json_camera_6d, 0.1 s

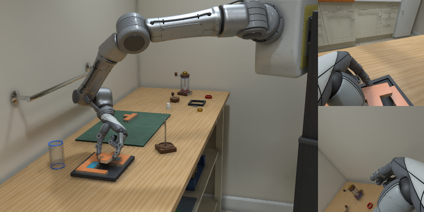R 563 -380 2017, -88 47 11, 3 -18 98, 104, tips 9 -10 133, 25 112 135, 7 113 135, -11 113 131. L -179 164 1403, -26 92 -29, -91 -13 39, 32, tips 13 -16 134, 16 -81 135, 7 -48 68, -11 -47 60. Base. Camera 600, -1 -96 -27
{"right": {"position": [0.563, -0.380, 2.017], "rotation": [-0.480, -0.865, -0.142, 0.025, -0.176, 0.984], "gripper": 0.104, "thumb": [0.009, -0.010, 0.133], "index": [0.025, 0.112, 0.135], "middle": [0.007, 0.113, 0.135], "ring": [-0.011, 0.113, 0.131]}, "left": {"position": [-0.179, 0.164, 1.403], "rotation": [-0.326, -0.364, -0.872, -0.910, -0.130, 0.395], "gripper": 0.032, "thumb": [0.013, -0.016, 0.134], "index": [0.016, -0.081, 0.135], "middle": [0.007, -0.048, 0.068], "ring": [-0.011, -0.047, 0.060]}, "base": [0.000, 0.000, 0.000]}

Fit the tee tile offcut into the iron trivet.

{"right": {"position": [0.562, -0.380, 2.017], "rotation": [-0.480, -0.866, -0.143, 0.026, -0.176, 0.984], "gripper": 0.104, "thumb": [0.009, -0.010, 0.133], "index": [0.025, 0.112, 0.135], "middle": [0.007, 0.113, 0.135], "ring": [-0.011, 0.113, 0.131]}, "left": {"position": [-0.183, 0.177, 1.385], "rotation": [-0.247, -0.350, -0.904, -0.948, -0.105, 0.300], "gripper": 0.017, "thumb": [0.013, -0.029, 0.132], "index": [0.018, -0.068, 0.133], "middle": [0.007, -0.048, 0.068], "ring": [-0.011, -0.047, 0.060]}, "base": [0.000, 0.000, 0.000]}
